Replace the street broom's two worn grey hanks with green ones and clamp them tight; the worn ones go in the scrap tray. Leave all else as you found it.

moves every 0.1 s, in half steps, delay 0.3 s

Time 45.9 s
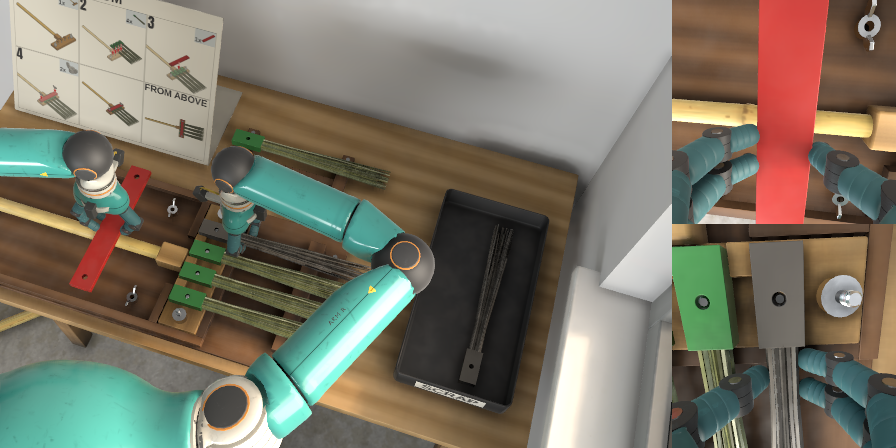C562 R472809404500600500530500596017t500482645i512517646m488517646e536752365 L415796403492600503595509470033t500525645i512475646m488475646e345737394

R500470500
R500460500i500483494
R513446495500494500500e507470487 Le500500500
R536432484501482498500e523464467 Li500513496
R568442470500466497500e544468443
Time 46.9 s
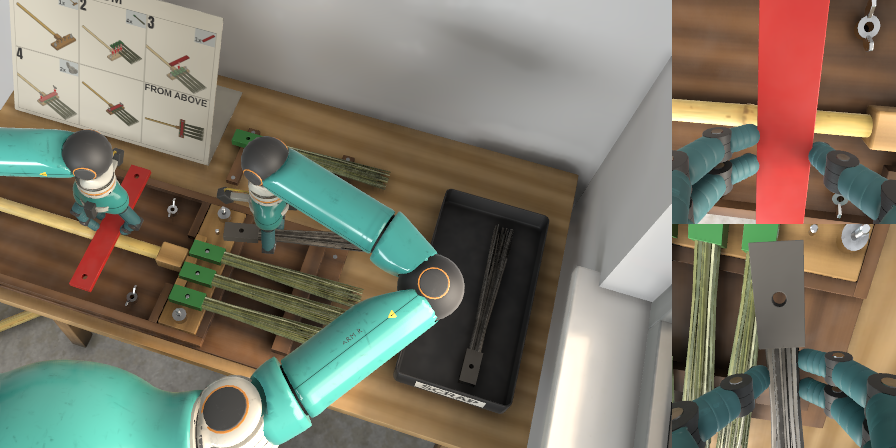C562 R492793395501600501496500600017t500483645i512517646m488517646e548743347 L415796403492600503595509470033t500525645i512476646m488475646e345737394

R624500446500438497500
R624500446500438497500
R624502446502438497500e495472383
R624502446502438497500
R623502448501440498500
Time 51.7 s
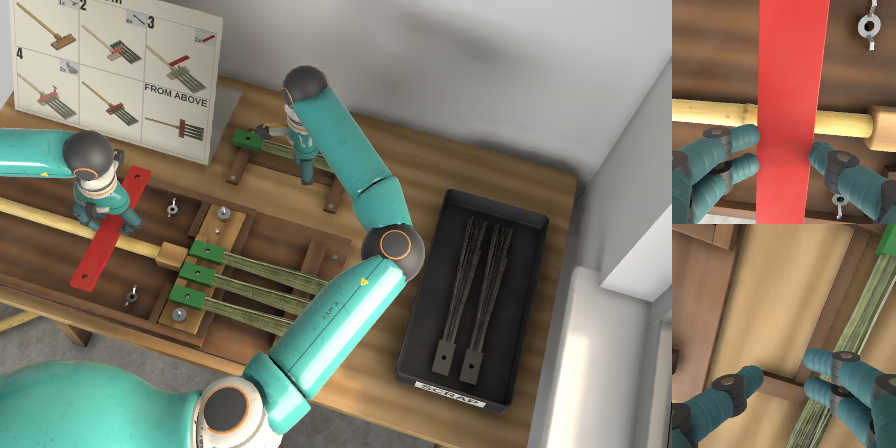C562 R495797440501600499501501600028t500477645i512522646m488522647e526749373 L415796403492600503595509470033t500525645i512476646m488475646e345737394

R452514554503526500500e414506534
R473524530503514500500
R493516513
hold
R502500501500500500500
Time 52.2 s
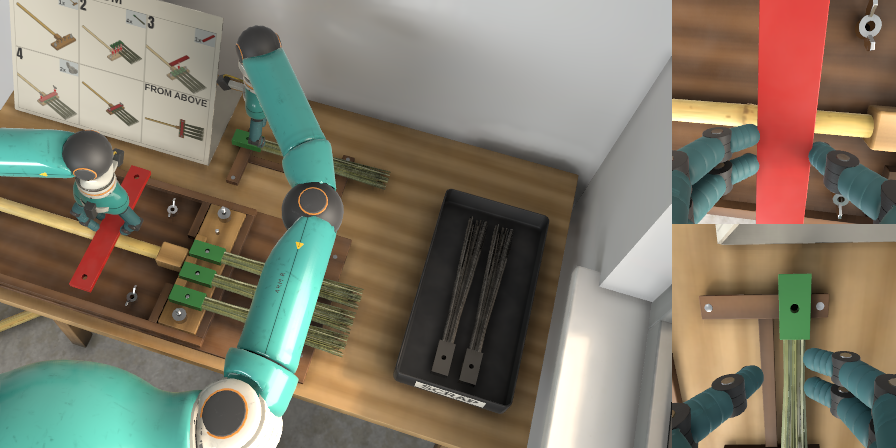C562 R479800457500600500529500596028t500477645i512522646m488522647e501750386 L414796403492600503595509470033t500525645i512476646m488475646e345737394

hold
hold
R511518498m500499499
R521534498t500501500
R524544497500502500500
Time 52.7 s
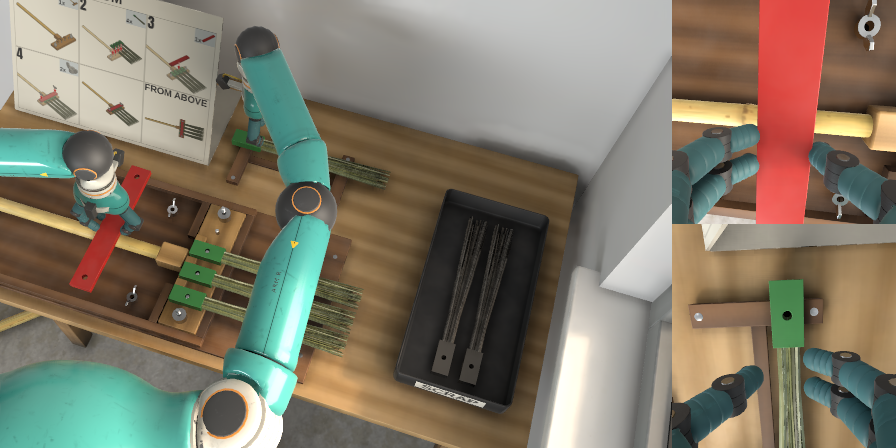C562 R479801457500600500530500596028t500477645i512522646m488522647e500750387 L414796403492600503595509470033t500525645i512476646m488475646e345737394

R520542500
R510538500
R503528500
R500516500
hold
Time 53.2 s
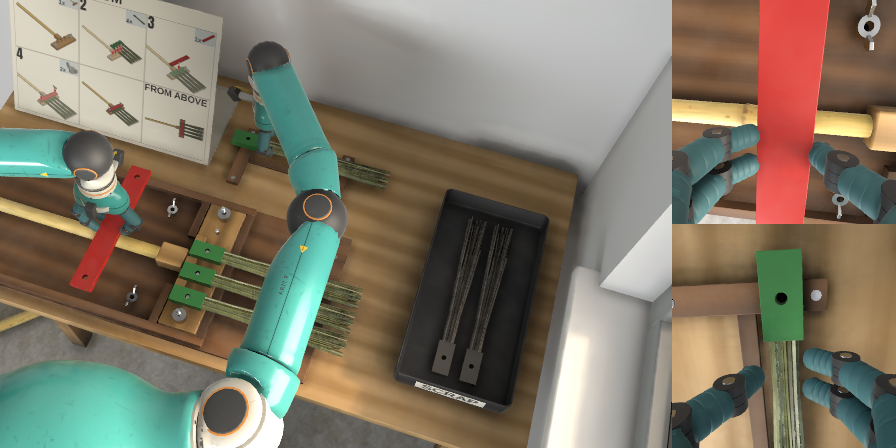C562 R484811457500600500530500595026t500478645i512522646m488521646e504756386 L415796403492600503595509470033t500525645i512476646m488475646e345737394

hold
hold
Rt500504500i500495500m500496500
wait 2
Rt500499500i500495500m500501500
Rt500504499i500497499m500498500
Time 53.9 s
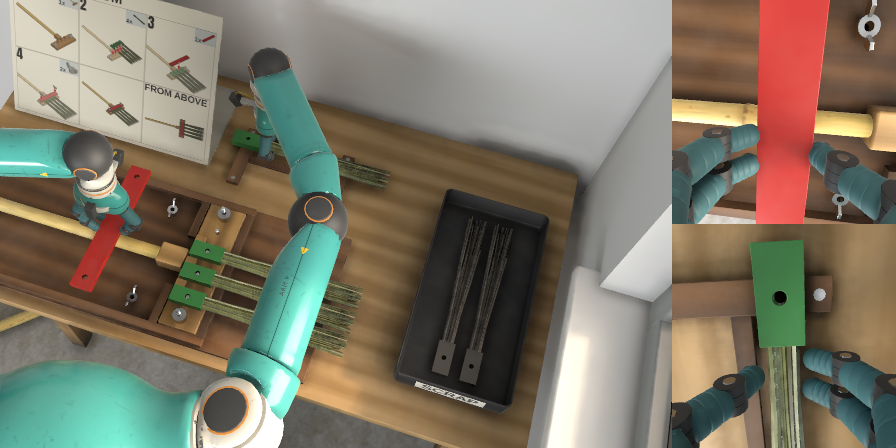C562 R484813457500600500530500595023t500479645i512520647m488519646e504757386 L415796403492600503595509470033t500525645i512476646m488475646e345737394

Rt500513495i500490496m500491497
Rt500522490i500485493m500484494
Rt500522490i500483493m500484494
R500488500t500522490i500483493m500484494
R500468500
R500442497
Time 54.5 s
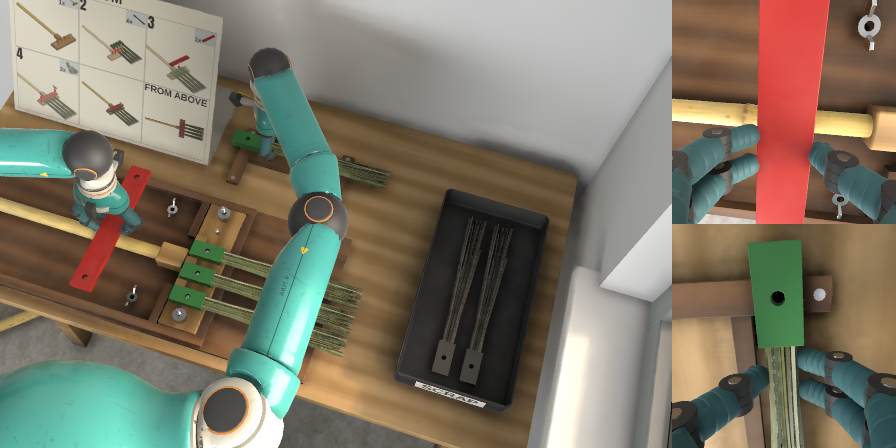C562 R484813457500600500530500595017t500482644i512517646m488517646e504757386 L415796403492600503595509470033t500525645i512476646m488475646e345737394

R497418493m500483493
R494420474e522454486
R488444442500500497500
R485474415
R482488401498500499500
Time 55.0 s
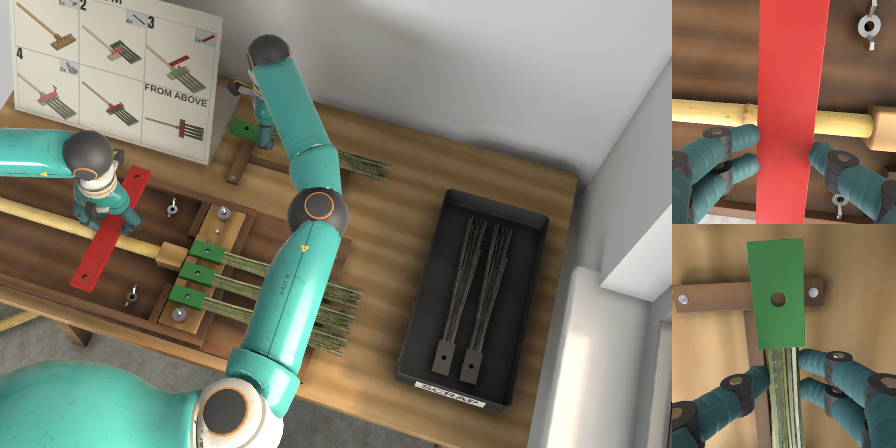C562 R483799456500600500530500595017t500483644i512517646m488517646e506749384 L415796403492600503595509470033t500525645i512476646m488475646e345737394

R481498396497500498500
R480500394497500498500e556492464
R478502396497500498500e549490466
R477502395497500498500e537490470
R479510399497500498500e531496473
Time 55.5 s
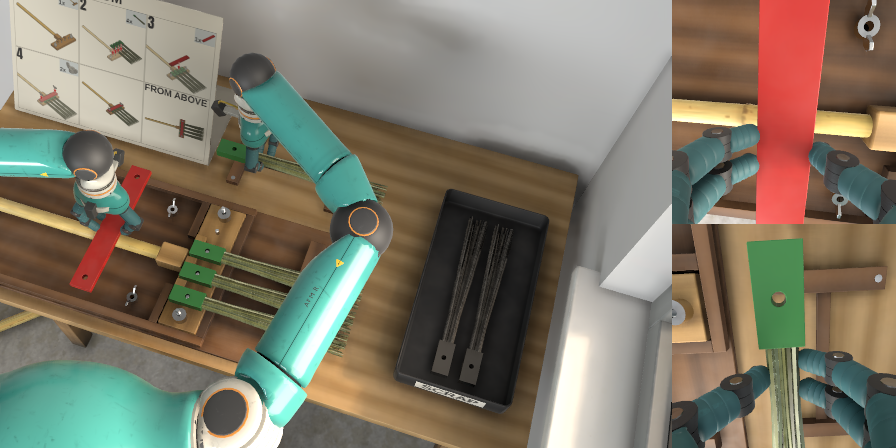C562 R478794432503600500530499595017t500483644i512517646m488517646e525746374 L415796403492600503595509470033t500525645i512476646m488475646e345737394

R482524411497500498500e525500479
R486538433e517510487
R493544465
R498540489
R500518500
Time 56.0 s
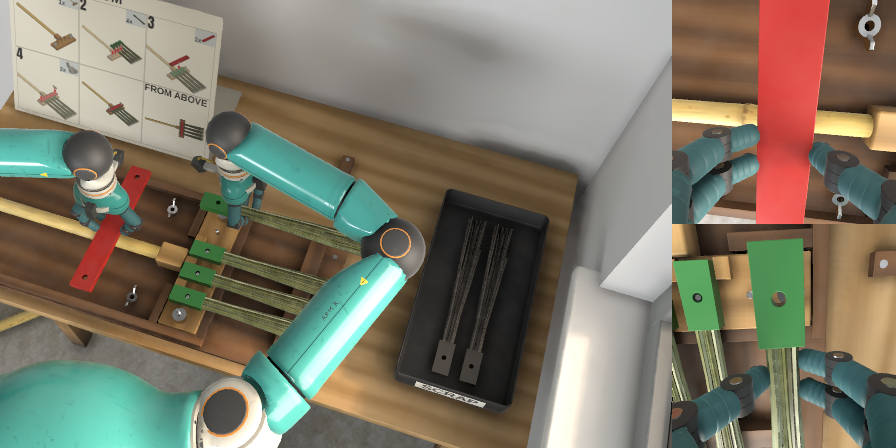C562 R473797407505600499530499595017t500483644i512517646m488517646e533745367 L415796403492600503595509470033t500525645i512476646m488475646e345737394

hold
R497500500
hold
R500502500
R500506500
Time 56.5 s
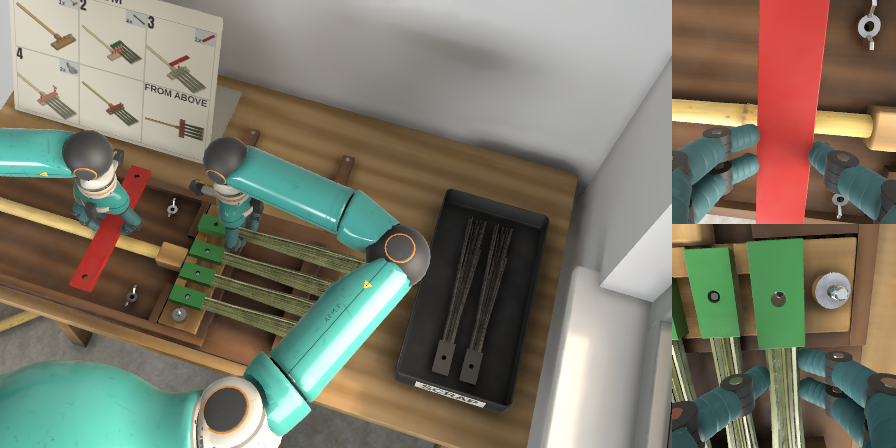C562 R472803404505600498530500595017t500483644i512517646m488517646e533748367 L415796403492600503595509470033t500525645i512476646m488475646e345737394

R500510500500502500500
R498510499
R500510500
R500512500
R500514500
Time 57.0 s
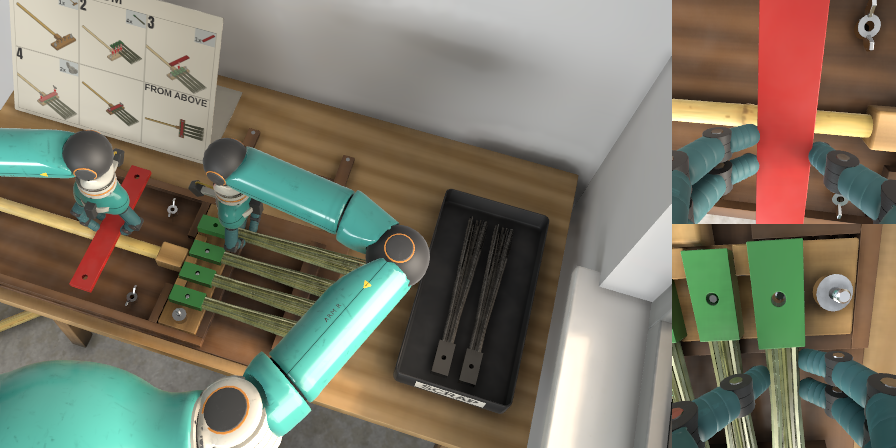C562 R472805404505600498531500595017t500483644i512517646m488517646e534749367 L415796403492600503595509470033t500525645i512476646m488475646e345737394

R500514500
R500512500
hold
hold
hold
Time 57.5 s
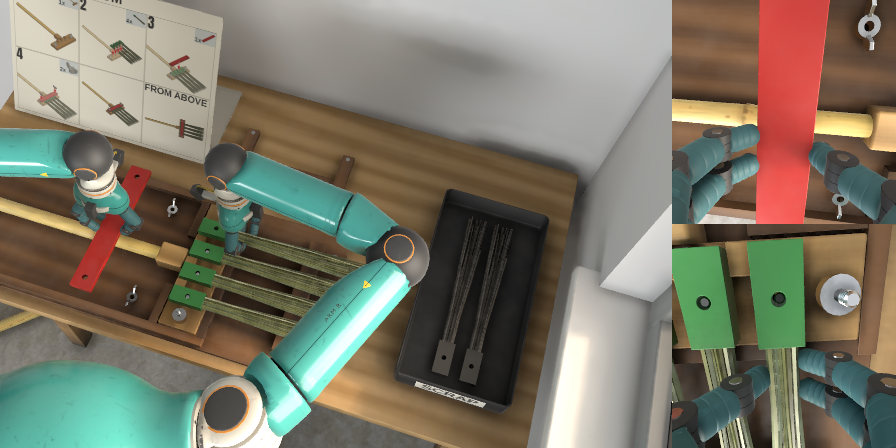C562 R472809404505600498531500595017t500483644i512517646m488517646e534750367 L415796403492600503595509470033t500525645i512476646m488475646e345737394

R500500500t500513495i500489496m500489496
Rt500502499i500498499m500498499
Rt500499500i500501500m500501500
Rt500498500i500502500m500502500
hold
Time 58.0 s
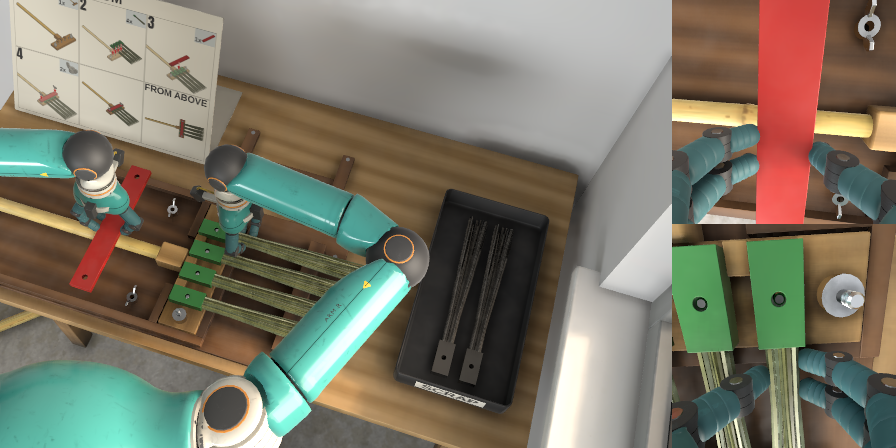C562 R472809404505600498531500595018t500482645i512517646m488517646e534751367 L415796403492600503595509470033t500525645i512476646m488475646e345737394

Rm500501500
R500492500
R500472500
R502450501500492500500
R504432501500474500500i500501500m500501500
R509434501500450500500t500499500i500502500
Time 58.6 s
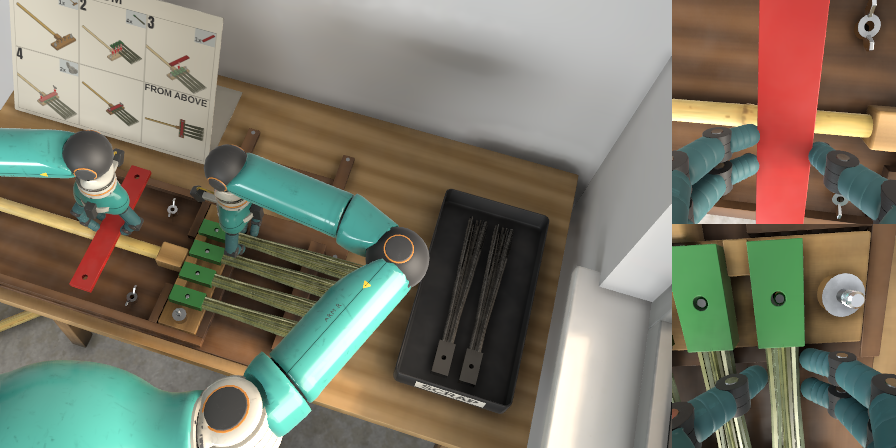C562 R472808404505600498531500595022t500480645i512519646m488519646e534749367 L415796403492600503595509470033t500525645i512476646m488475646e345737394

R517460504502422501500t500498500e509484487
R521486505502404501500m500501500e513494485
R523496506500394500500t500499500e516502484
R523498506499390502500t500499500e515508486
R523498506499390502500t500500501e515510486
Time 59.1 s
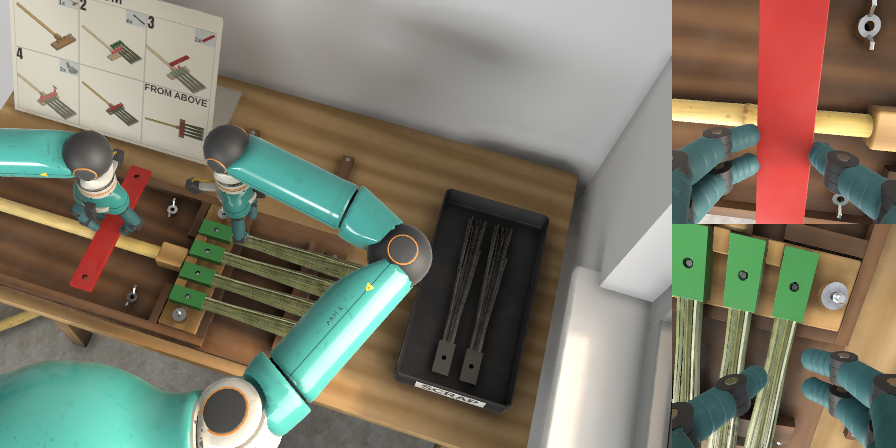C562 R475794405504600501487500599025t500479645i512521646m488520646e535745364 L414796403492600503595509470033t500525645i512476646m488475646e345737394

R523498506500390500500e515508486 L508498499
R523498506500390500500e511504488 L527500493
R523498506498390499500e510504490 L550502484
R523498506498390499500e509506491 L575502478
R523498506498388499500e509506491 L590500474
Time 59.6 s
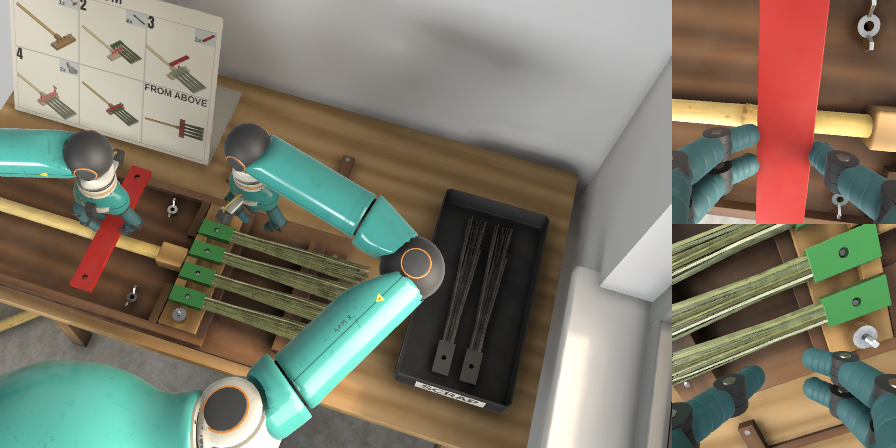C562 R480793406501600503409500541026t500478645i512521646m488521646e539747361 L416796402492600503595509470033t500525645i512476646m488475646e347737394

R523498506500390500500e510506490 L594502472
R521498505498390499500e509506491 L595502470
R521498505500394497500e502502497 L594502472
R518496506501406498500 L583504476
R514498505500428500500 L560508481
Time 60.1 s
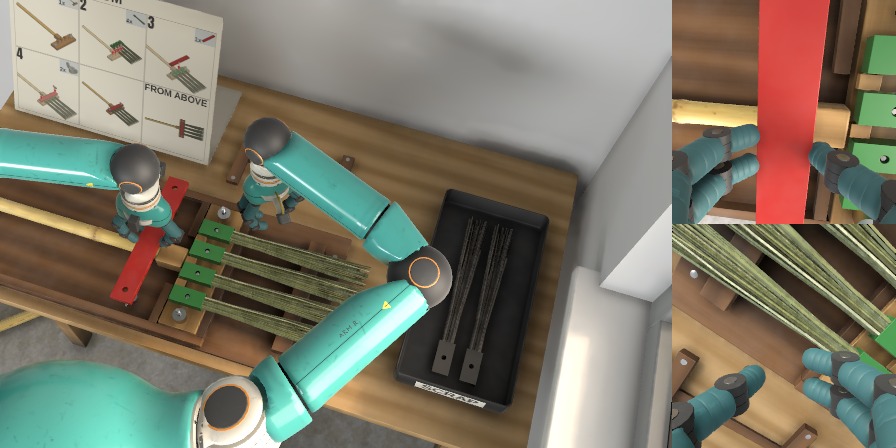C562 R486793408499600501417500444026t500478646i512521646m488521646e541748358 L437797395491600502595509470033t500525645i512476646m488475646e370737395

R508498503500452500500 L537510490
R503500502501476498500 L515506496
L503502500
L500500500501500498500
hold
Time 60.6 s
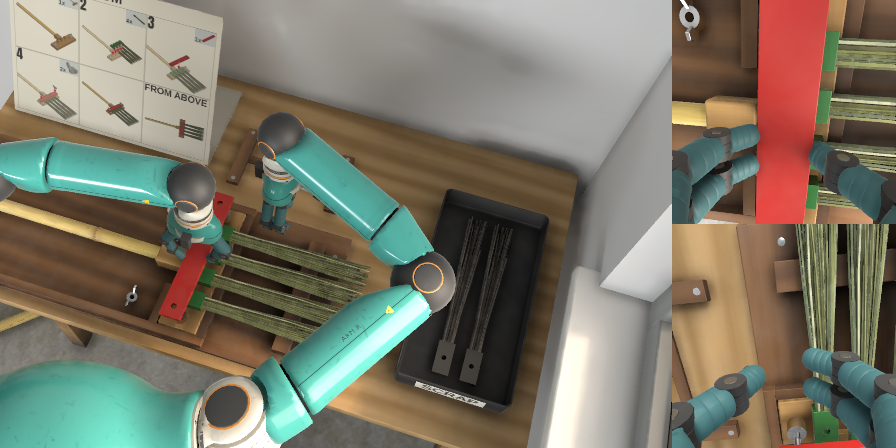C562 R490792409499600500470500405026t500478646i512521646m488521646e542749357 L454798390491600502595509470033t500525645i512476646m488475646e384738393

hold
hold
L497502500
L497506500
L499508502
L500508500
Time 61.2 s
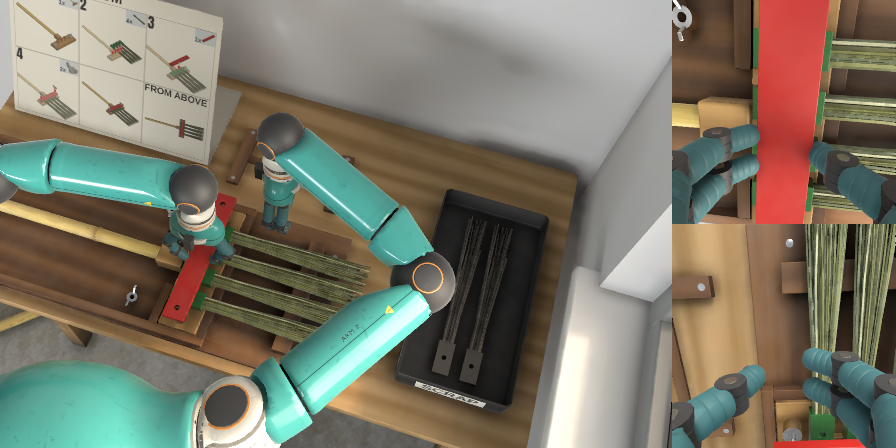C562 R490792409500600501470500404026t500478646i512521646m488521646e542749357 L454798390492600503595509470033t500525645i512476646m488475646e384738393

L500510500
L500510500
L501510498
L501508498
hold
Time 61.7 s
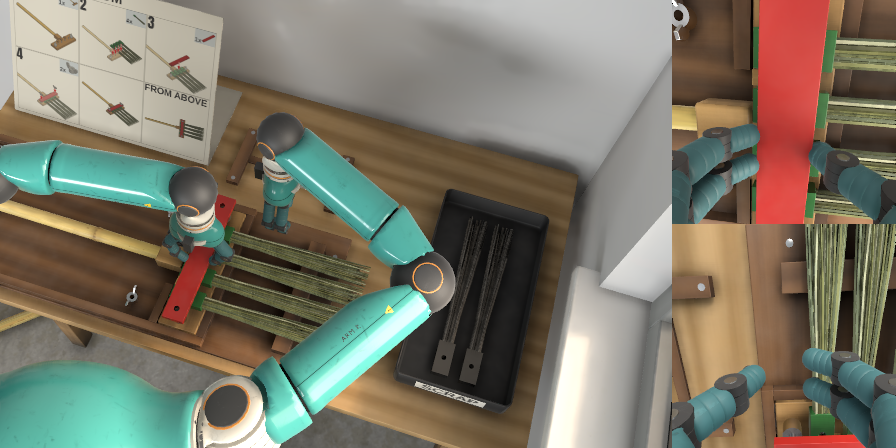C562 R490792409500600501470501405026t500478646i512521646m488521646e542749357 L454801390492600503595509470033t500525645i512476646m488475646e383739393

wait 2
L500500500
L499502502
L499504502
L500506500
L500510500
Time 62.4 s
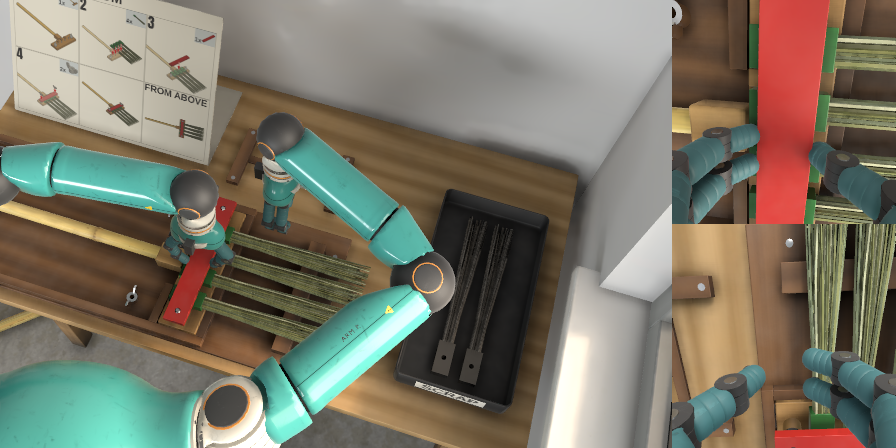C562 R490792409500600501470501404026t500478646i512521646m488521646e542749357 L454802390492600503595508470033t500525645i512476646m488475646e384740393

L500512500
L500508500
L500504500
hold
hold
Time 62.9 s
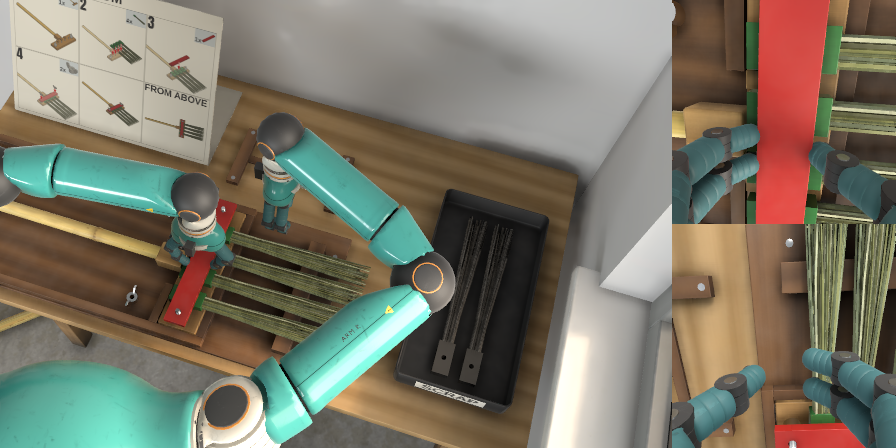C562 R490792409500600501470500405026t500478646i512521646m488521646e542749357 L454804390492600503595508470033t500525645i512476646m488475646e384741394

Lt500486496i500510498m500510498
Lt500494498i500504499m500504499
Lt500501500i500499500m500499500
Lt500502500i500498500m500498500
Lt500503500i500498500m500498500
hold
L500500500
R487500511498506499500 L500482500i500498500m500498500
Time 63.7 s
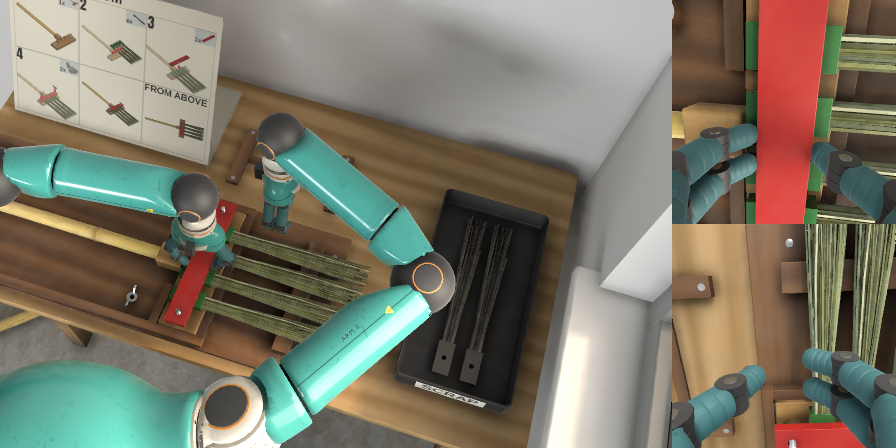C562 R490792409500600501470500405026t500478646i512521646m488521646e542749357 L454805390492600503595509470038t500528645i512474646m488473646e384741394

R470498528498516499500 L497458498
R449498547500528500500 L472446487500500497500m500499500
R430498563500538500500 L441450472496500495500t500501500
R413500560500552500500 L415470461497500493500
R401500552500566500500e420498561 L401492453497500493500
R397504530500582500500e422494550 L397510451496498492500m500499500e391496501
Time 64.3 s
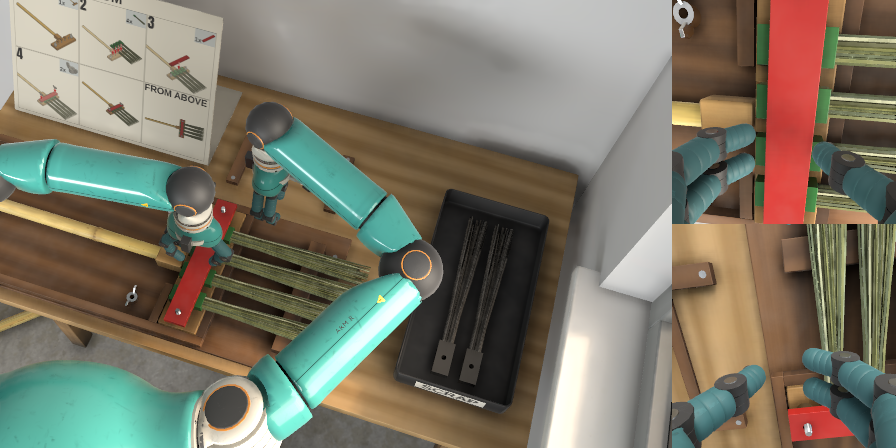C562 R483792416500600500456500410026t500478646i512521646m488521646e533750368 L450796388493600503595507470040t500529645i512472646m488472646e377736394

R398506505500594500500e432496540 L405522454495498494500e398506498
R401508488502600501500e438496532 L434536468
R404512480500602500500 L472544485498500499500
R411518480500594500500 L495532497
R422530481500584500500 L500514500
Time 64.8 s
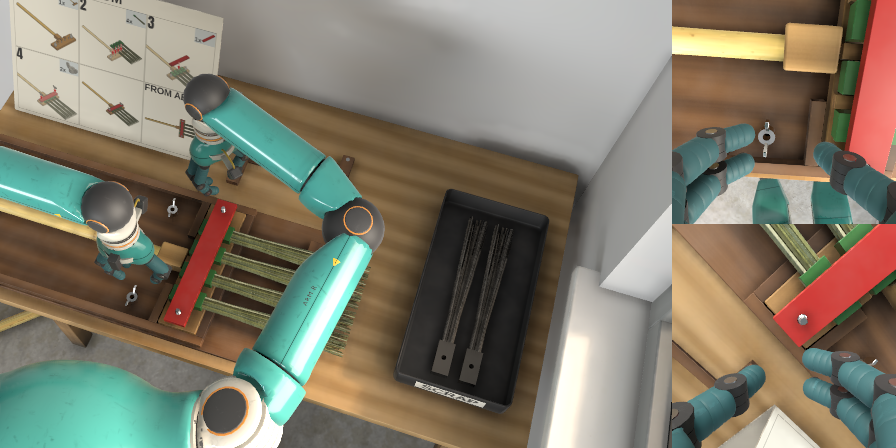C562 R456793425500600499408500461026t500478646i512521646m488521646e513750382 L425797377500600500596500470041t500530645i512472646m488471646e351737395

R449538488500556500500 L500502500
R477542494499526502500
R496530499
R500512500
R500502500502500501500
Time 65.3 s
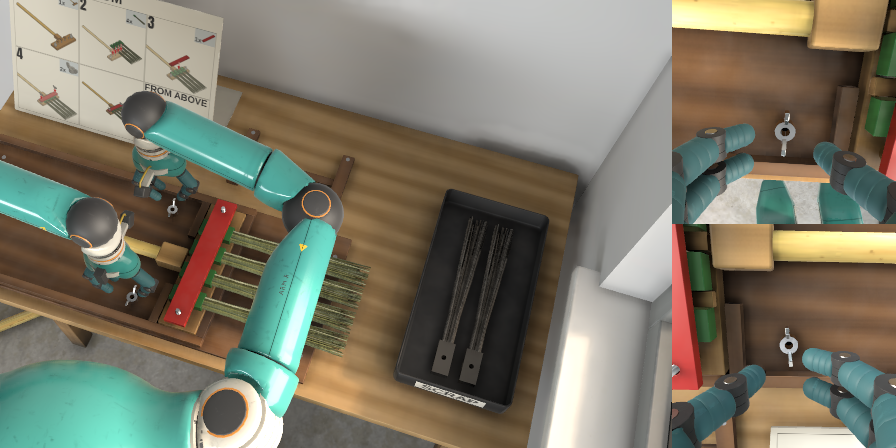C562 R437801421501600500404501529026t500478646i512521646m488521646e502753386 L423802376500600500596500470041t500530645i512472646m488471646e350739395

hold
hold
R503512500500488500500 L503516500500504500500t500499500i500502500m500502500
R506526499500478500500 L504530498500506500500t500496500i500504500m500504500
R506534499500482500500 L504536498500506500500
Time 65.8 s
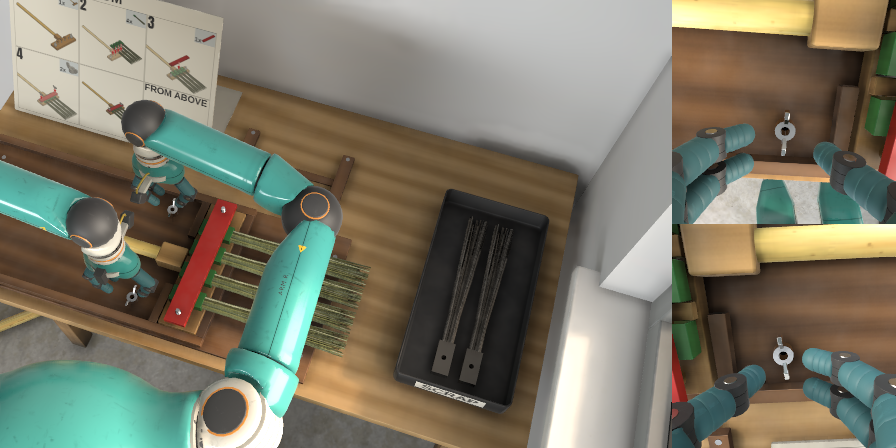C562 R437803421500600500405500530026t500478646i512521646m488521646e502754386 L423802376500600500596500470041t500530645i512472646m488471646e350739395

R503532500500490500500e503510500 L503532500t500496500i500504500m500504500
R500530500 L500528500t500496500i500504500m500504500
R500524500 L498524499t500500501i500500501m500500501
R500516500 L500514500t500496499i500503499m500503499
L501504498t500498500i500501500m500502500
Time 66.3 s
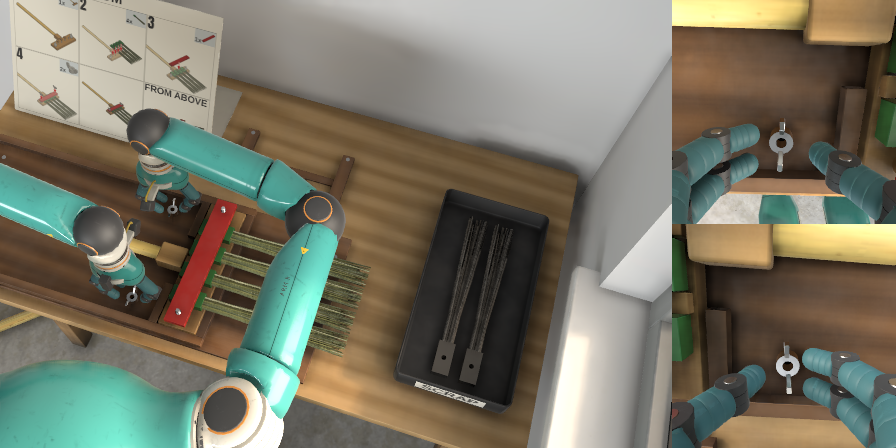C562 R438811421500600500402500518026t500478646i512521646m488521646e503758386 L424810376500600500594500467032t500525645i512476646m488476646e352744397

Lt500495499i500504499m500504499
L500500500t500490497i500508498m500508498
Rt500505500i500497500m500497500 Lt500500501i500501500m500500501
Ri500496500m500496500 Lt500500501i500501501m500501501
Rt500505500i500496500m500496500 Lt500500502i500502501m500502501
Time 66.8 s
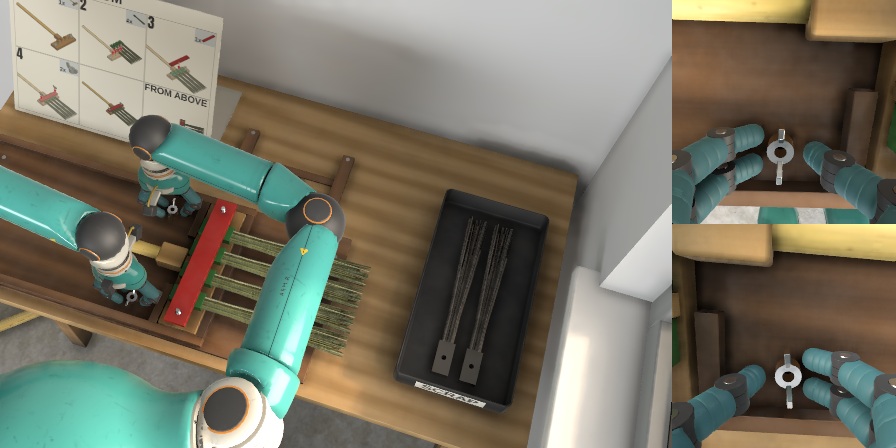C562 R438813421500600500402500518026t500478646i512521646m488521646e503759386 L424812376500600500594500467025t500521645i512479646m488479646e352745397

Rt500505500i500496500m500496500 Lt500497501i500503501
Rt500505500i500496500m500496500 Lt500496500i500504500m500505500
Rt500505500i500496500m500496500 Lt500495500i500504500m500504500
Rt500501500i500496500m500499500 Lt500495500i500505500m500504500
Ri500496500m500501500 Lt500495500m500504500
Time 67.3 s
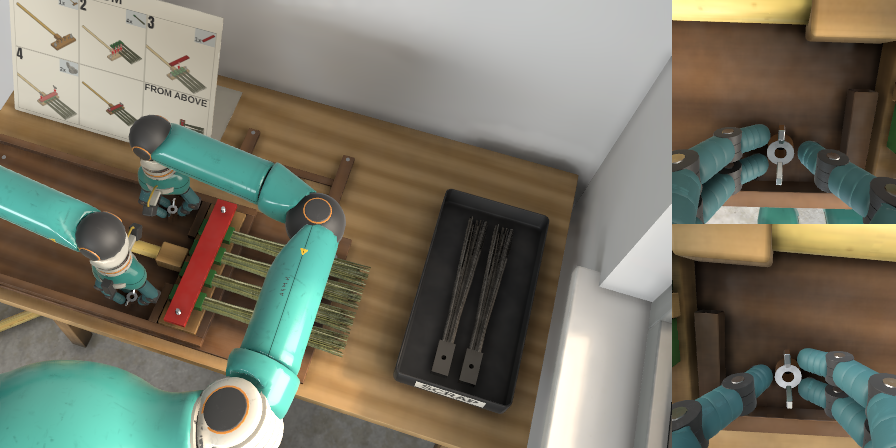C562 R438813421500600500402500518015t500485646i512517646m488516646e503759386 L424812376500600500594500467017t500517645i512483646m488483646e352745397

Ri500495500 Lt500499500i500501500m500501500
Rt500507498i500498499m500496499 Lt500494497i500504498m500504498
Rt500511496i500495498m500492498 Lt500490495i500507497m500508497
Rt500508497i500497498m500494498 Lt500487494i500510496m500510496
R500496500t500507497i500495498m500493498 L500496500
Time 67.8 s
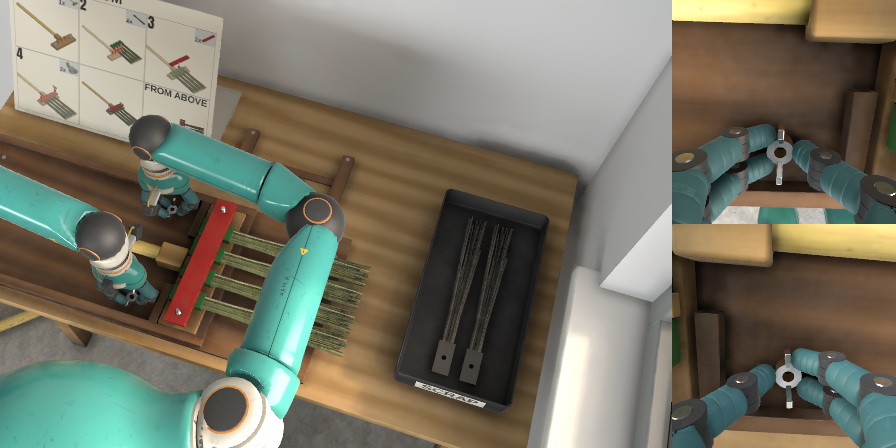C562 R438813421500600500402500518012t500485646i512512647m488517647e503759386 L424812376500600500594500467012t500515646i512486647m488485647e352745397

R500476500t500508496i500494497m500492497 L500476500m500510496
R503450500t500509496 L503450500
R517424497500502500500 L516424492
R537416492500506500500i500495498 L534414483500498500500e534446490
R570440488500512500500 L565440471500496500500e572456492
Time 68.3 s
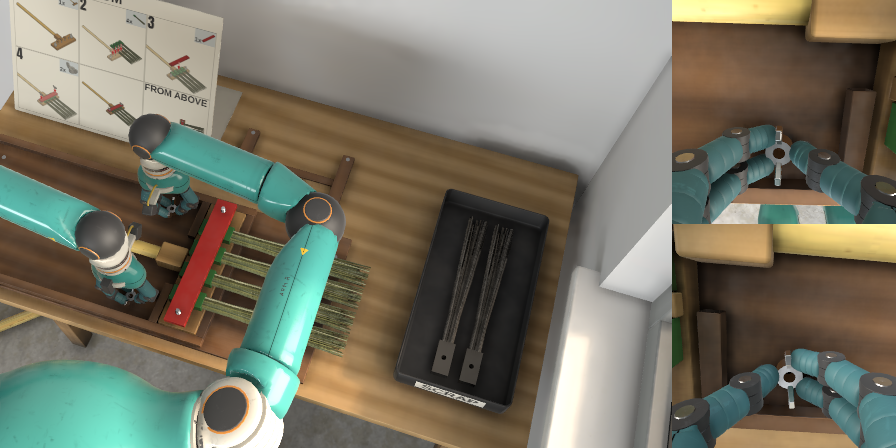C562 R438809421500600500402500518009t500488645i512512646m488516647e503756386 L424809376500600500594500467009t500512645i512488646m488486646e352742396

R595478484500514500500 L586478458499496502500e594476496
R588498487498514499500 L580498461499496502500
R560504491498510499500 L556502474
R526502494 L525502489
hold
